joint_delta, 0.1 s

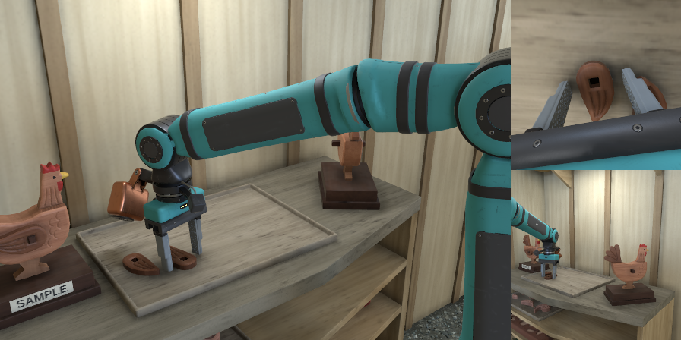R joints -48 0 109 1 76 13, 439 419 24, -7 -5 -100, -57 82 0, 65. Camera -454 515 565, 89 -24 -38, -26 -96 -1

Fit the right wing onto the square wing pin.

R501500503500496499500
